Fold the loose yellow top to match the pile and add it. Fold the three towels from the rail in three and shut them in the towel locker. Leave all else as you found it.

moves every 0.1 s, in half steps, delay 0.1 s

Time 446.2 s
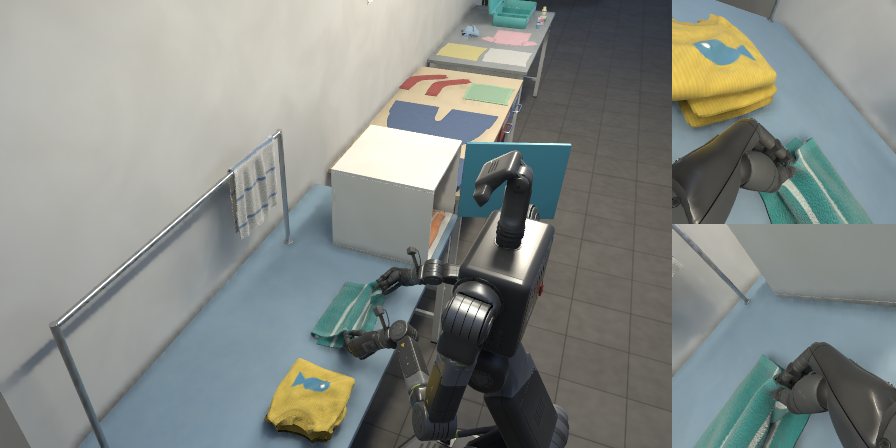C535 R532845633413543476489530595000t516540625i522551626m505551626r487547622l472549609e652812601 L505845574460543581578470555000t516461624i522450626m504452626r487453622l472451610e559818473

R514496494509500522500 L512496493511500521500
R512498493509502522500 L514496494509502522500
R511498494509500520500 L512500493509500520500
R508500494508500515500 L508498494508500515500
R506498497506500511500 L504500496506500511500e521502498
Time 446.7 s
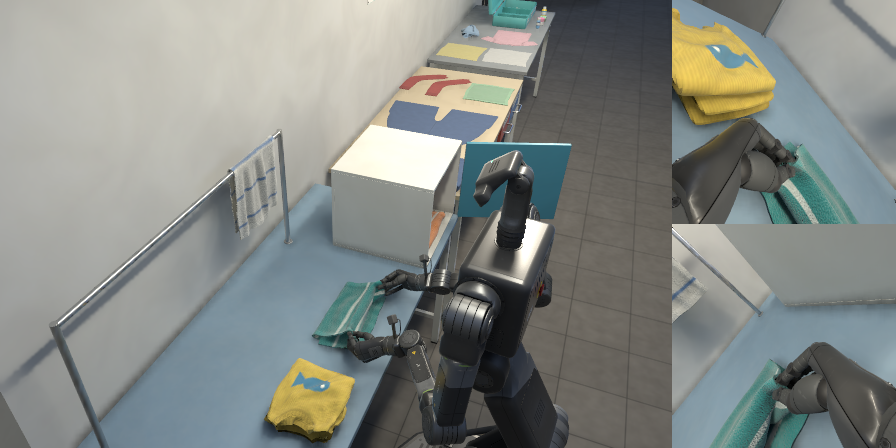C535 R535844632407530478484521596000t516540625i522551626m505551626r487547622l472549609e655813592 L508844572454530583582479553000t516461624i522450626m504452626r487453622l472451610e563818471

L501500499
R500500500
R499500501501500501500
hold
hold
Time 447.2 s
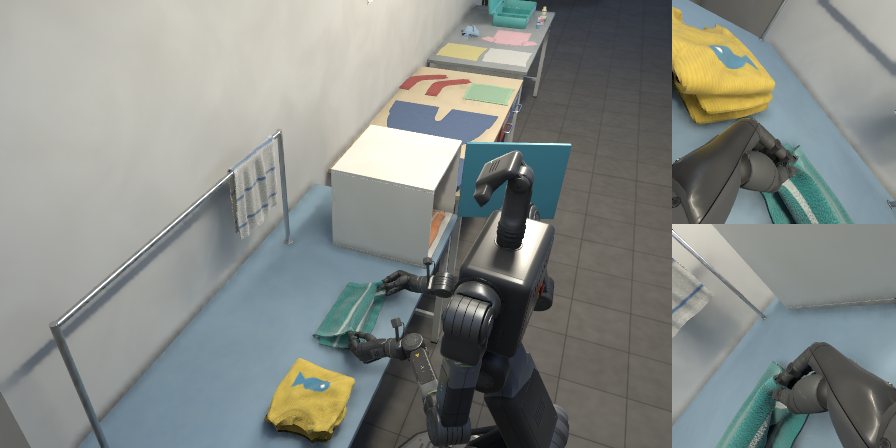C535 R535844632406527479484518597000t516540625i522551626m505551626r487547622l472549609e655814589 L508843572453527584583481552000t516461624i522450626m504452626r487453622l472451610e565819470

hold
Lt506455473
Rt504536480i497480490m499490494r500503500l500503500 Lt504464481i497520490m501508494r500496500l499497500
Rt501513493i499499498m499501497r500508500l501506500 Lt501486494i498503497m500496498r500489501l499492500
Rt499494499i499509499m500510499r500512500l500515501 Lt499505499i499490499m499488499r500486500l500486500
Rt499490500i499511500m501511500l500512500 Lt499510500i500486500m498487499
Rt500488501i499509499m500510501r500508500l500506499 Lt499512501i500491499m499489500r500493499
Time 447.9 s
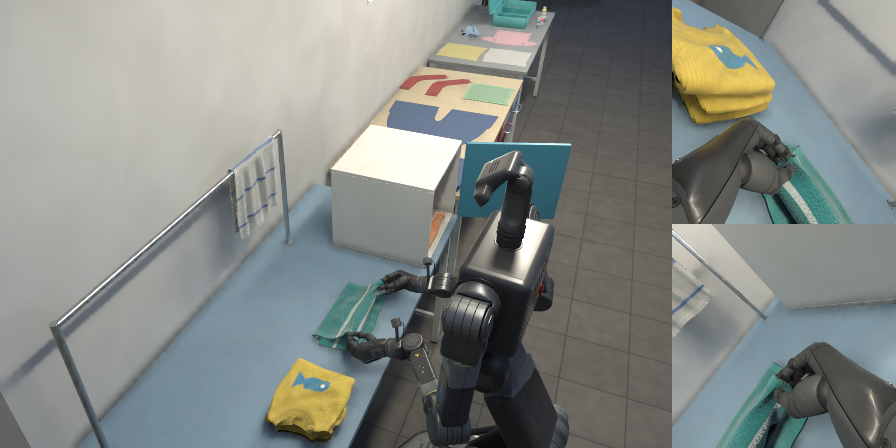C535 R535844632406527479484518597003t515539623i521557625m504557625r487557622l472560610e655814588 L508843572453527584583481552003t515461623i521443625m504443625r487442622l472440610e565819470

Rt500493501i500505500m500504501r500505500l500503499 Lt500507501i500496500m500495501l500497500
Rt500499500i500501500m500501500 Lt500501501i500501500m500500501
Ri500499500m500499500
Lt500499500
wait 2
R497500500499500499500t500503500i500497500m500497500r500497500l500497500 Lt500498500m500501500r500503500l500503500
Rt501500500i500499500m500499500r501500500l501500500 L497500500501500501500t501495499i500502500
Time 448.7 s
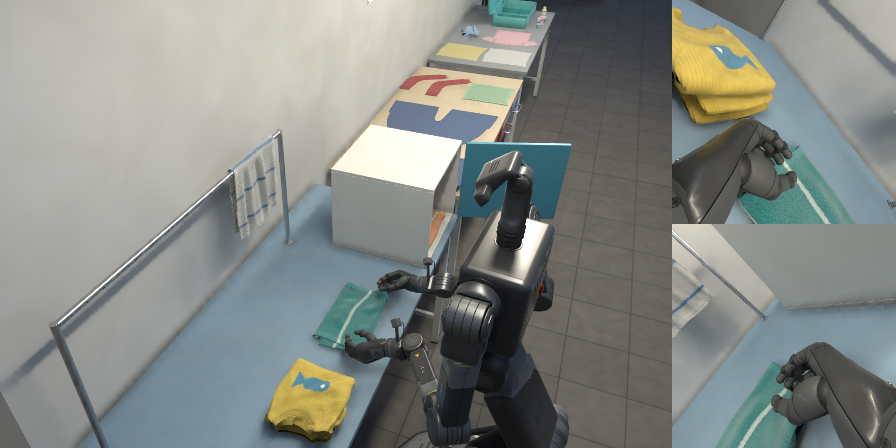C535 R535843632406527479484518597017t515531624i521563625m504563625r487563622l472565609e655814588 L508843572453527584583481552017t515469625i521437625m504438626r487437621l472435610e565819470

Rt500499500r500501500 L497498497t501496499r500502500l500501500
R500498503499502499500t500499500i500501500m500501500l500501500 L497498494500500500500t500500499i500501500r500499500l500499500
R502496510 L494496489t500503501i500499500m500499500r500498500l500497500
R505494515499500499500 L491496483499500499500
R506494520498500496500 L488494481497500497500e508498486
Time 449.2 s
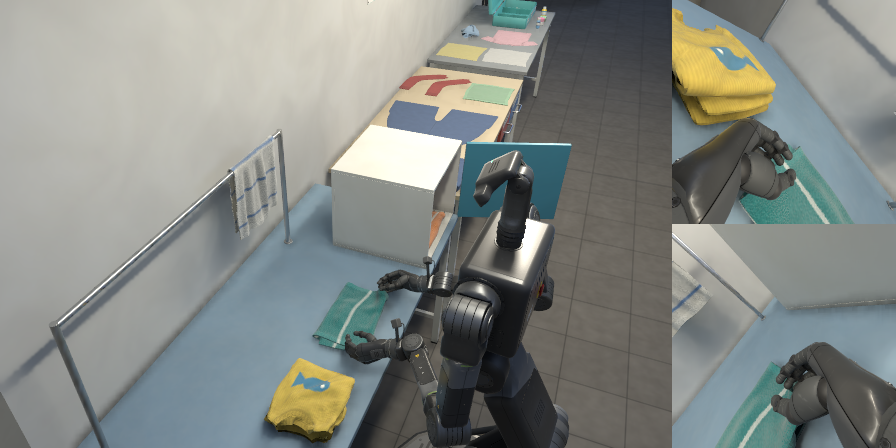C535 R536843632406527480485519597016t515531624i521562625m504562626r487563622l472565609e655813589 L508843571453527584583481552013t515467624i521439625m504438626r487438621l472436610e565819469

R508492521 L488492481498500496500t500501500e517498485
R508486521497500494500 L491486480497500494500e521498487
R508478518497500492500 L491480480497500492500e518498487
R506470514495500487500 L492472485494498489500e510498493
R503466508492500485500 L493466490492498485500
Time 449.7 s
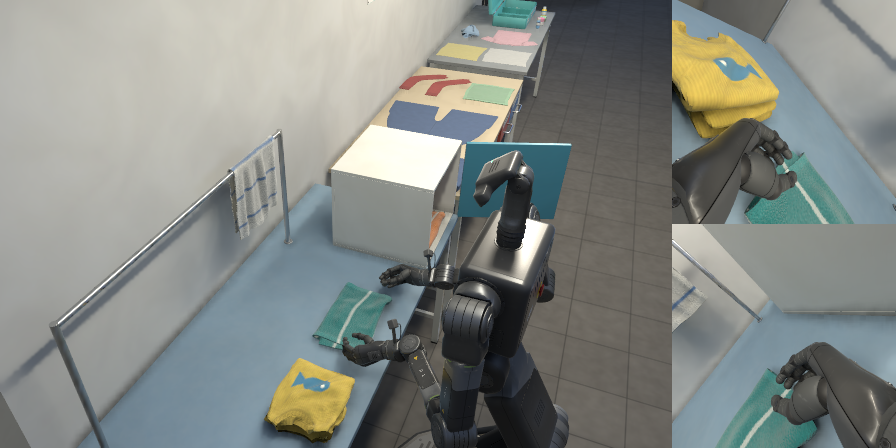C535 R538841637407530479485522597016t515531624i521562625m504562626r487563622l472565609e658811597 L506841566454530584582479553016t515469625i521438625m504438626r487438621l472435610e569818466

R495458506492502479500 L493458496489498479500
R489452503489502473500e492478570 L490452502488498475500e475504523
R487448502489502471500e480480574 L490448507486496474500e469506536
R487448502491502472500e474482569 L490448510486496474500e468506546
R487456499492502479500e470490549 L492456509489498479500e470504543
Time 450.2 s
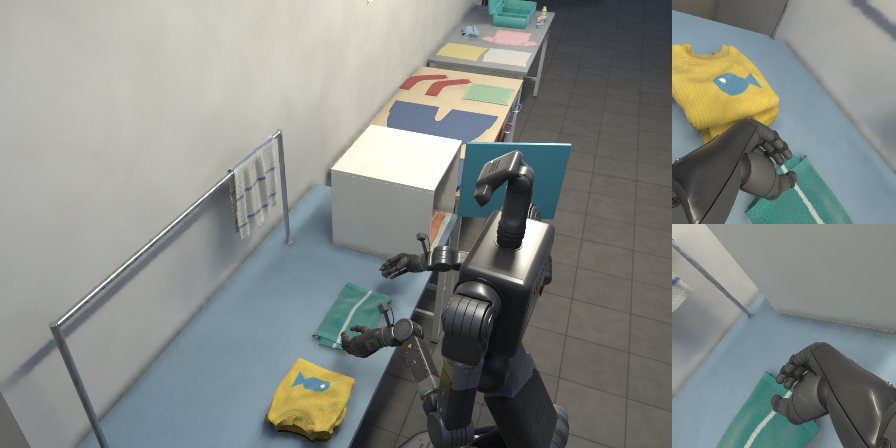C535 R538831639414545478491531595016t515531624i521562625m504562626r487563622l472565609e658806611 L505831565459545579577470557016t515469625i521438625m504438626r487438621l472435610e565818469

R490464499495502485500 L492466506492500485500e470500532
R494480497495500490500 L494480503e478500518
R496490499498500496500
hold
hold
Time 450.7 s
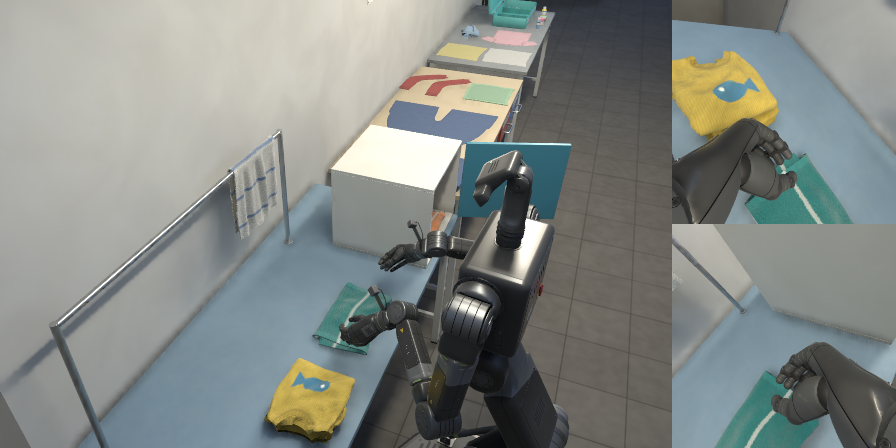C535 R536825639419554476497536593016t515531624i521562625m504562626r487563622l472565609e653804619 L504824567464554576573465559016t515469625i521438625m504438626r487438621l472435610e560819475

R499500499
R496500499501498499500t500499500i500501500m500501500l500501500 L497500500497502500500r500499500
R492500500504494496500 L493500502494506500500
R487498502507488493500t500498500i500502500m500502500r500501500l500502500 L489498506489512500500t500501500i500498500m500498500r500498500l501499500e469494501
R482498502510482490500t500499500 L485498510486516500500e453490500
R476498502512478487500t500498500i500502500m500502500r500502500l500502500 L481498515483522501500t500503500i500497500m500498500r500498500l500497500e445488503
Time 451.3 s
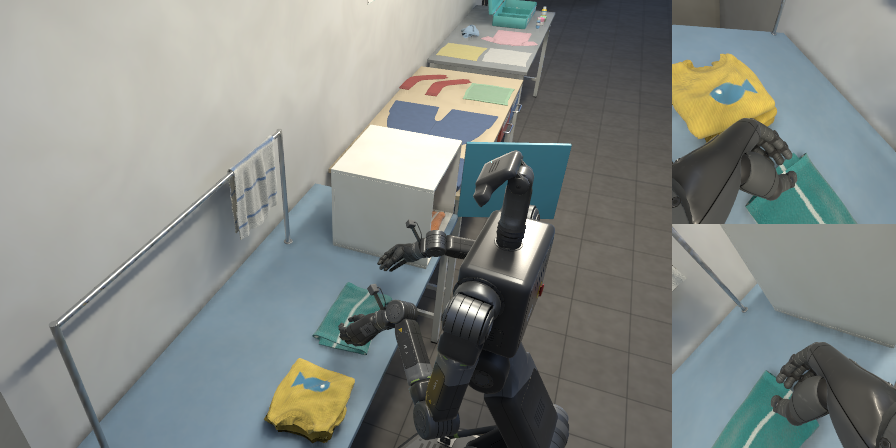C535 R535825639421556475494534594018t515530624i521563625m504563626r487563622l472566609e652804621 L503825567466556576575467558017t515469625i521437625m504437626r487436621l472435610e558819476

R473498502515474484500r500502500 L479500516480526501500e448488506
R472498501517472485500t500497500i500503500m500502500r500503500l500502500 L478500518477528501500t500503500i500498500m500498500r500497500l500497500e449488510
R472498504517472485500t500498500m500502500 L481498518477528501500r500498500e451486511
R473498502517472485500t500497500i500503500m500503500r500503500l500503500 L481498518477528501500t500502500i500498500m500497500r500497500l500498500e449484513
R473498502516472483500 L481500518477528501500t500502500
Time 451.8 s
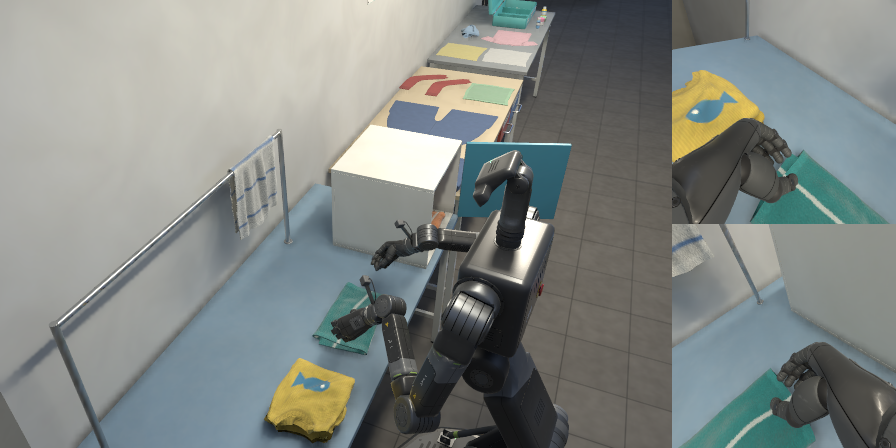C535 R530825639434568467477524594024t515527624i521566625m504566626r487567622l472568609e645799631 L500825571481568571586477546024t515473625i521434625m504434626r487433621l473431610e545816477

R473500499515472484500t500498500i500502500m500503500r500502500l500503500 L479500519477528501500t500503500i500497500m500497500r500498500l500497500
R472500501515472484500 L479502516477528501500
R472500501517472485500t500497500i500502500m500502500r500502500l500503500 L479500516479528502500t500503500i500497500m500497500r500498500l500497500
R473500499518472484500i500502500 L479502516479528502500r500498500
R473502499518472484500t500497500i500503500m500502500r500503500l500502500 L481502518479528502500t500503500i500498500m500498500r500497500l500498500
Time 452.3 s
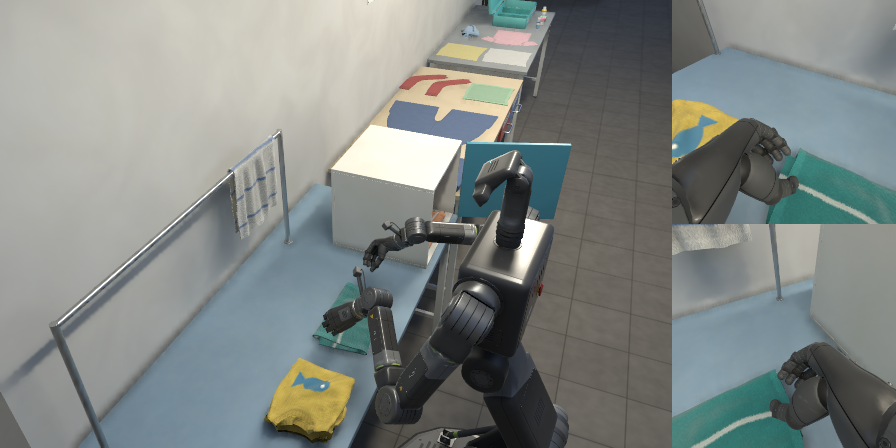C535 R524826640453580464458516589030t515524624i521569625m504570626r487570622l472572609e636794638 L495826576495581559595485528031t515476625i521430625m504430626r487430621l473428610e534811481

R473502499515472484500 L481502518477528501500
R473502499515472484500t501497500i500503500m500503500r500503500l500502500 L482502519477528501500t500503500i500497500m500498500r500497500l500498500
R474502498515472484500 L482504519477528501500
R474502498517472485500t500497500i500503500m500503499r500503500l500503500 L484504517479528502500t500503500i500497500m500497500r500497500l500497500e463472522
R474504498517472485500t500498500 L482504516479528502500e463470522
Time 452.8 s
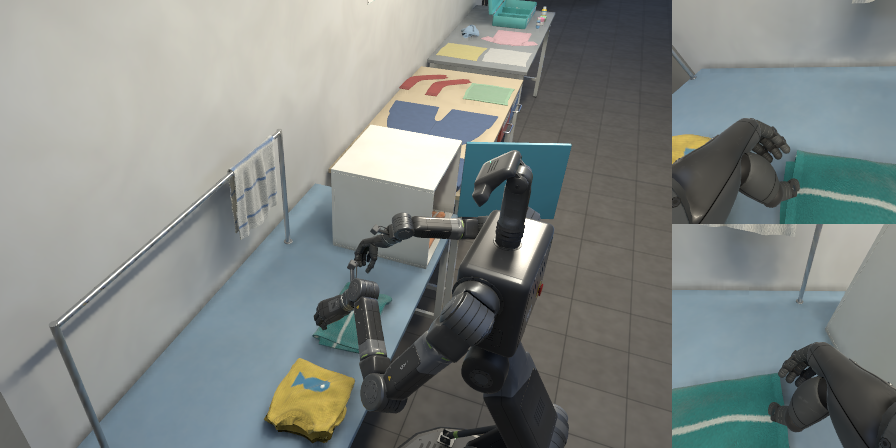C535 R518828640473590466440511579038t515520624i521573625m504573626r487574622l472575609e625791642 L491827580507590543599489508038t514480625i521427625m504427626r487426621l472425610e525806486

R473506497517472485500t500497500i500503500m500503500r500503500l501503500 L481506518477526504500t501503500i500497500m500497500r500497500l500497500
R473510497518472487500 L479510519477526504500
R473512497518472487500t500497500i500503500m500503500r500503500l500503500 L481514520477528504500t500503500i500497500m500497500r500497500l500497500
R473516497518472487500m500502500 L479516519479528502500
R473520497518472487500t500497500i500503500m500503500r500503500l500504500 L482520519480528503500t500503500i500497500m500497500r500497500l500496500
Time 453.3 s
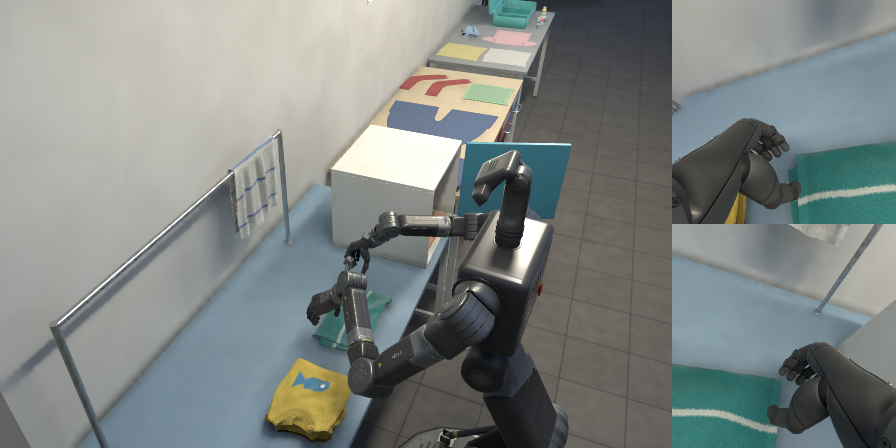C535 R512830641491596475424509565045t515517624i521577625m504577625r487578622l473579609e615788643 L487830584512597522599491487045t515483625i521423625m504423626r487422621l472421610e517799493

R476524497519474485500 L481524518479528505500
R477526495519474485500t500496500i500503500m500504500r500503500l500503500 L485528516479528505500t500504500i500497500m500496500r500497500l500497500
R480528495518472487500l500502500 L488528516477528504500t500503500
R486532498514476488500i500502500r500502500l500502500 L492532512482524502500i500498500r500498500l500499500
R490536499510484490500 L493534507486516500500
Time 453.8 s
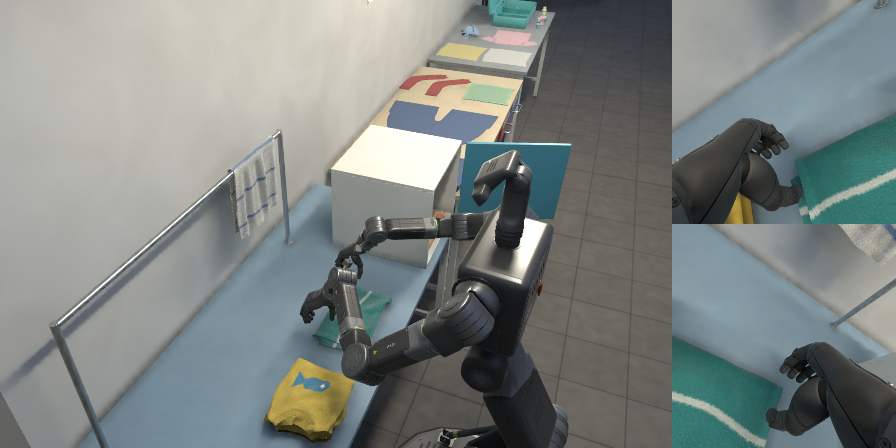C535 R507837641507599490412511547054t515512624i521581625m504582625r487582622l472584609e604787642 L482837588512599502593489466054t515488625i521419625m504418626r487418621l472416610e514794501

R493538499504492493500 L496538504493508499500
R494540497501496496500 L497540500497502497500
R497536497500500497500 L499538499500500497500
R498532496500500497500 L500532497500500497500
R501518499 L499520499
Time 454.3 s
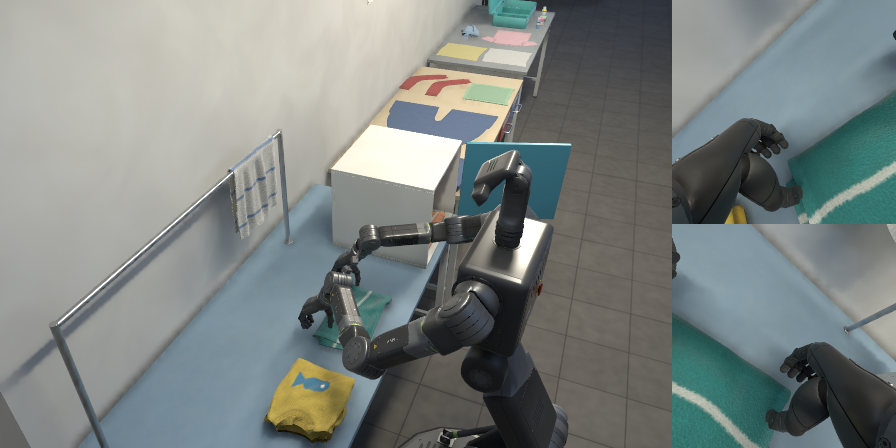C535 R505847641514599494410515540056t515512624i521582625m504582625r487583622l472585609e600789639 L481846589514599494590485460055t515488625i522418625m503418626r487417621l472416610e515794504

R501508499
L501500499
hold
hold
hold
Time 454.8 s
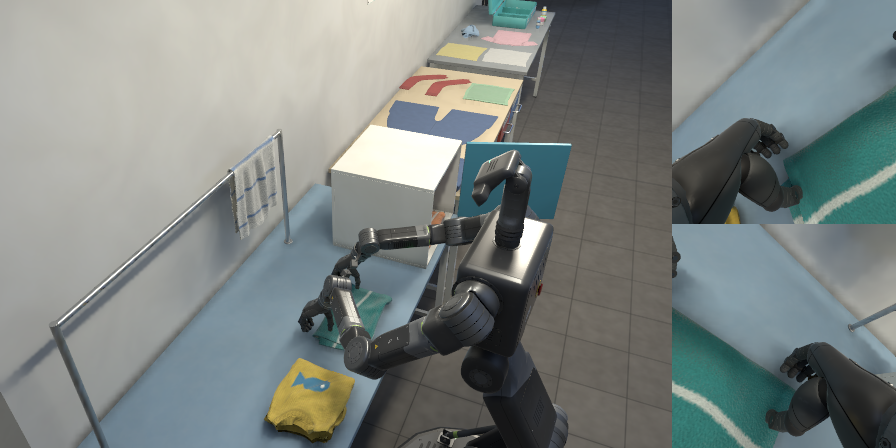C535 R505849641514599494410516540056t515512624i521582625m504582625r487583622l472585609e599789638 L481849589514599493590484459055t515488625i522418625m503418626r487417621l472416610e516794505

hold
R501496496 L503496497
R503496494
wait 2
R501496499
hold
R501498499
R500504500 L501504499
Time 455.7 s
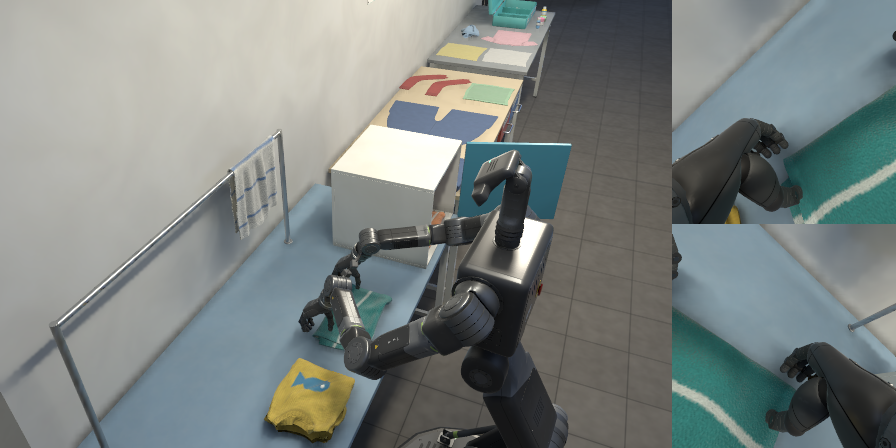C535 R506849641514599494410516540056t515512624i521582625m504582625r487583622l472585609e599789638 L481849589514599493590484460055t515488625i522418625m503418626r487417621l472416610e516794505

R500510500 L501510499
R499514499 L503514497
R500514497 L501514499e499498501
R500514497499502501500 L501516499
R500514500 L501514499
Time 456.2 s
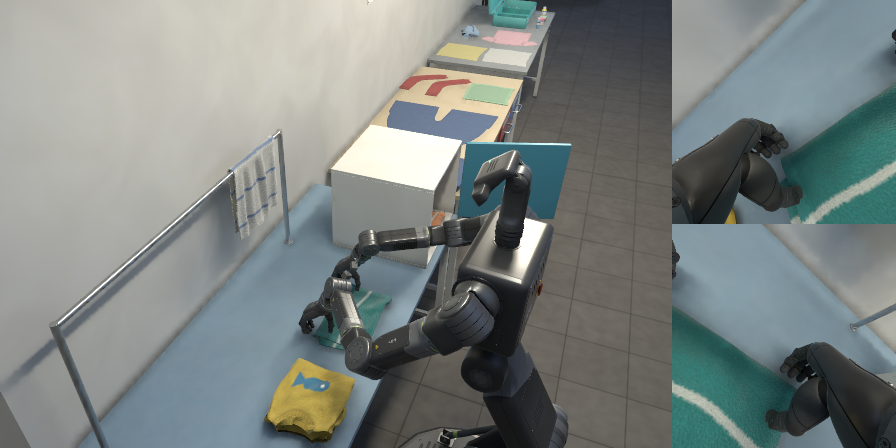C535 R505852641514599494410516540056t515512624i521582625m504582625r487583622l472585609e599791637 L482852590514599493590484459055t515488625i522418625m503418626r487417621l472416610e516795505

hold
L501502499
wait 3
R501498499
R501500499 L501500499
R503502497
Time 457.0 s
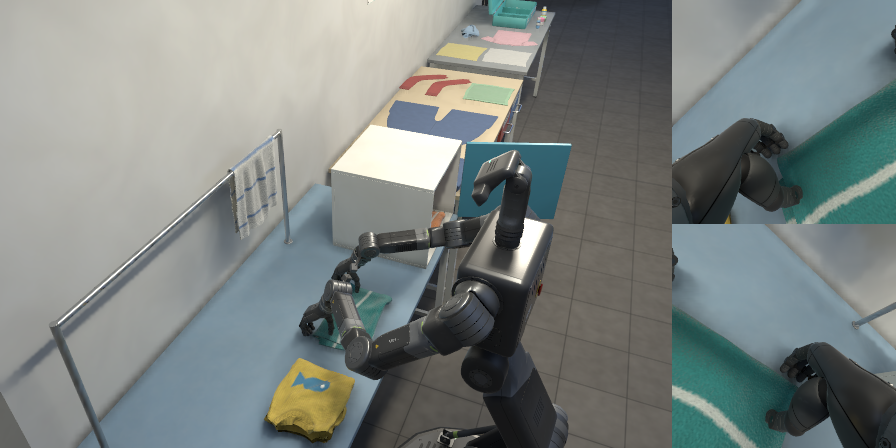C535 R505854641514599493410515541056t515512624i521582625m504582625r487583622l472585609e599791636 L482854589514599493590484460055t515488625i522418625m503418626r487417621l472416610e516795505

R503504497 L503502497
hold
R501502499 L501502496
R500504497 L500502497
R501504496 L500504497
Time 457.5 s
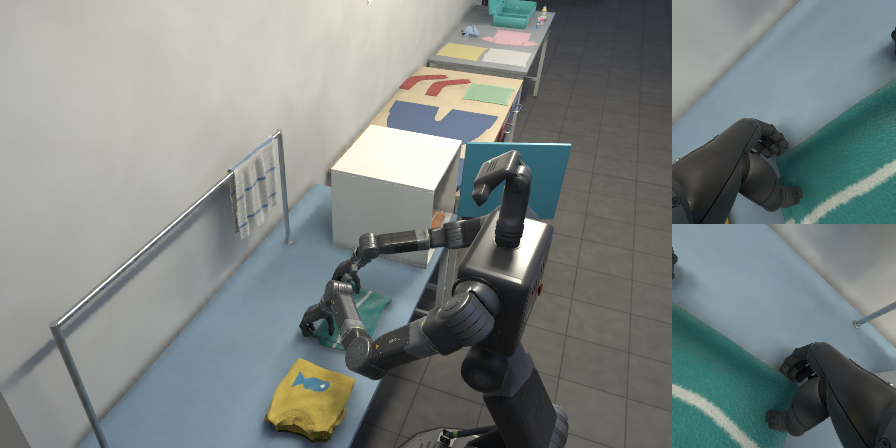C535 R505855641514599493410515541056t515512624i521582625m504582625r487583622l472585609e599791636 L482855589514599494590484460055t515488625i522418625m503418626r487417621l472416610e517795505

R501504496 L501504499
R503502497 L503504497
R501504499 L503504497
hold
R503502497
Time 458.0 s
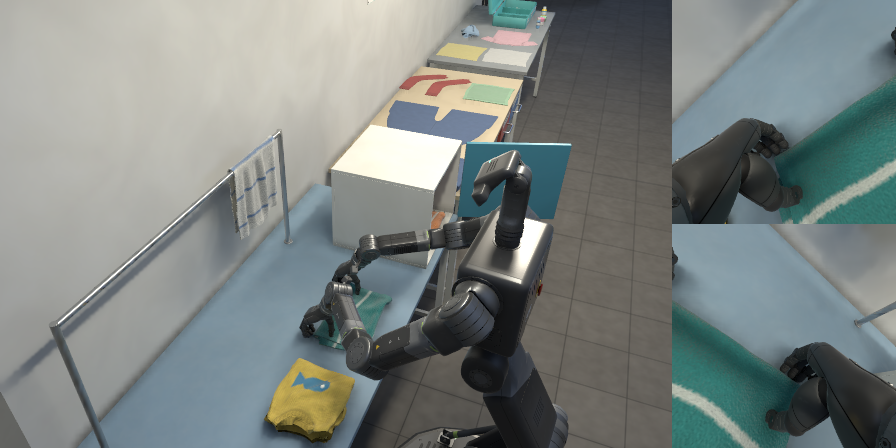C535 R505856641514599493410515541055t515512624i521582625m504582625r487583622l472585609e599792636 L482856589514599494590484460055t515488625i522418625m504418626r487417621l472416610e517795505

Lm501500500
Lt500501500i499500500
Rt501499500
Rt500503500i500498500m500498500r500498500l500497500 Lt500498500i499502500m500503500r500502500l500501500
Rt500505500m500499500r500494500l500494500 L503500497t501493500i500504500r500506500l500506500
R506502497t501516499i500492500m500496500 L504502496t502475496i500513499m500507499
R507502496t502529494i500484498m500493499l500496500 L507502496t504459488i500522496m500511497r500505500l500505499
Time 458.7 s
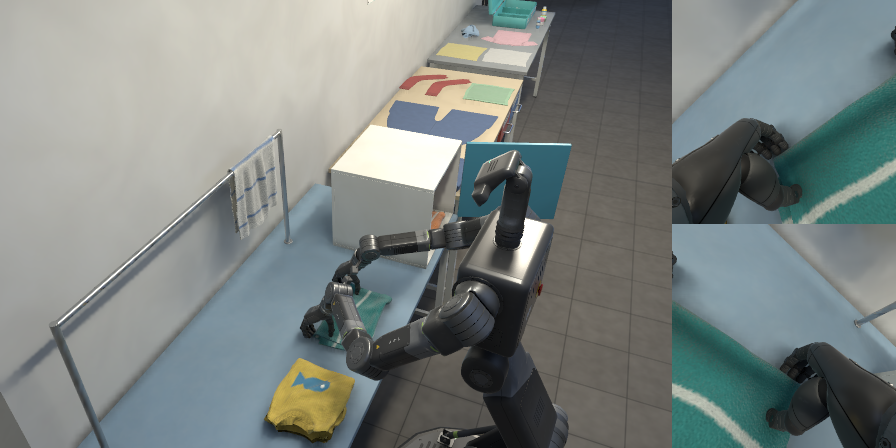C535 R505856641513599493410515541052t515514624i521581625m504581625r487579622l472581609e599792636 L482856589514599494590484460049t515485625i521421625m504420626r487421621l472420610e517796505

R508502494t504542485i499476495m500487497r500497500l500497500 L507500496t504457482i500525493m500515496r500506500l500506500
R507500496t504537484i499478494m500485497r500493500l500493500 L507500496t503472488i500519495m500513497r500509500l500509500
R508500497t502519492i500485496m500489498r500491500l500491500 Lt501488495i499512497m500509499r500509500l500509500
R507500498t501510497i500486497r500491500l500492500 L507500496t500495499i499509499m500504501r500505500l500505500
R508502497t500506499i500488498m501494499r500494500l500494500 L507500496t498507503i500503500m500501501l500501500
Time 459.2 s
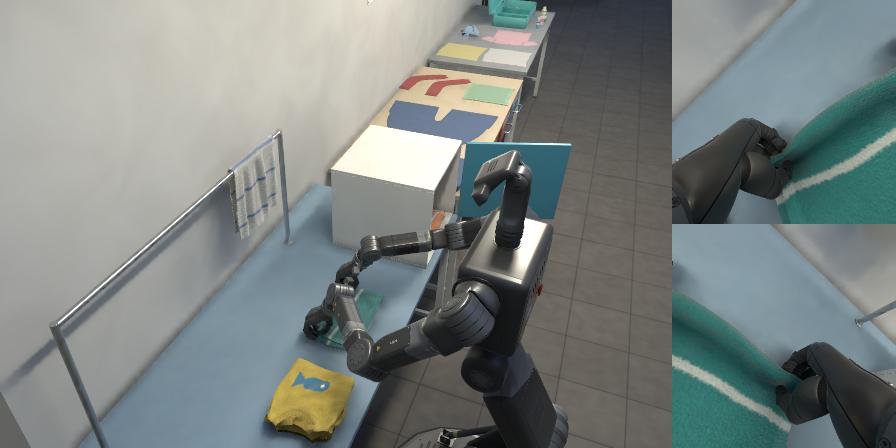C535 R507857640514599493410515541009t517544618i521568624m504569624r487569622l472571609e600792636 L483857589514599494590485460005t518455618i521436624m504434623r487433621l472431609e518796505

R507502496t500504500i500489498m501494500r500495500l500496500 L508502494t498517505i500497501m500498501r500499500l500498500
R507502496t500506499i500488497l500496500 L505502494t498514505i500496501m500500501r500501500l500501500
R507502496t501512496i499485496m500492498r500497500 L505502494i500497501m500499501l500502500
R508502494t502515494i499483495m500491497r500497500l500497500 L505502494t500495500i500504500m500502500r500505500l500505500
R508502494t503526486i499476491m500488495 L508502494t502479493i500513497m500505498
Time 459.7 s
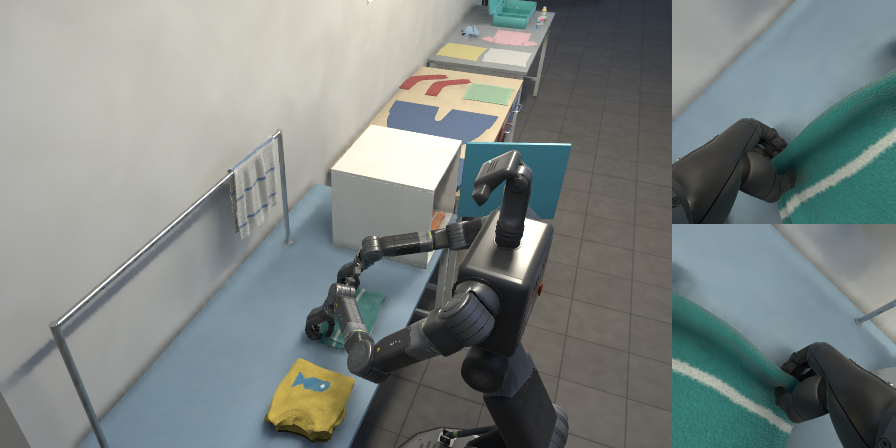C535 R508857640513599493410515541009t516543620i521567625m504567625r487563622l472564609e601792636 L484857588514599494590484459020t516468623i521432625m504433625r487434621l472433609e518797504

R510504495t504527485i499475491m500487495 L508502494t504466484i499520493m500510496
L505502494t505465481i499520492m500511496r500502500l501502500
R507502496t504527484i499474490m501487495r501498499l500499500 L504504496i499519492r500502500l501502500
R507502496500500497500m501486495r501497499l500498500 L505504494t504469482i500520492m501509497r500503500l500502500
R510504495t505527484i501473490 Lm501510497l500503500
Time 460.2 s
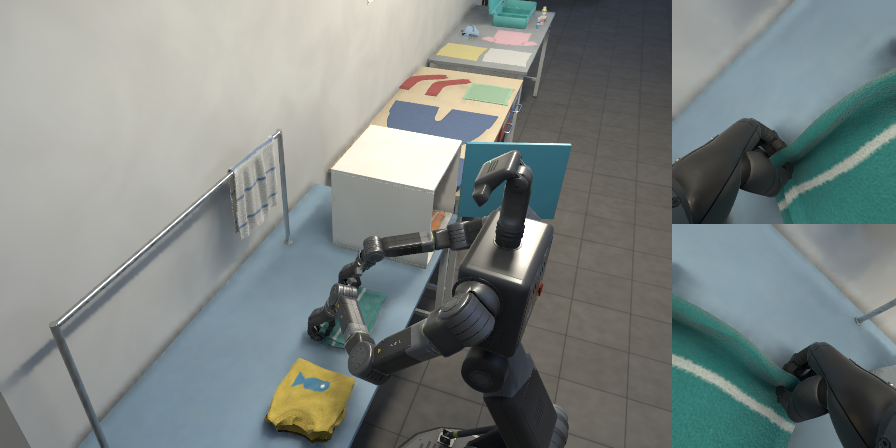C535 R509857639514599493410515541007t515545619i518567625m504565625r488561622l472562609e603793636 L486857588514599494590485459003t516456621i520438624m504438623r487440622l473437609e518797503

R510502495 L507502493t505469481i500522491r500502500
R510502495t505528484r500497500l501499500 L508502494m500511496r500502500l500502500
Ri498473489m501486494 Lt503468480m500511496l500502500
R504504496t504529483i498472489l500499500 Lr500502500
Rm500485494l500499500 Lm501512496
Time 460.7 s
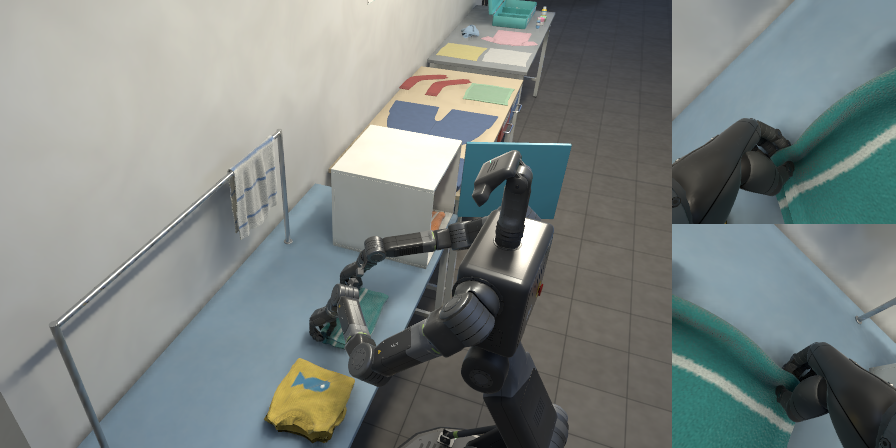C535 R510857639514599493410516541006t515545620i518567625m504565626r488559622l473560609e603793637 L487856587514599494590485460002t519456621i526439624m504439624r487442622l472441609e518798502

hold
Rr500498499l500499500 Li494522491l500501500
Lt503467480
Rm501486494r500498500l500499500 Lm500512495r500501500
Rt501530482 Lt503466479m500513495l500501500
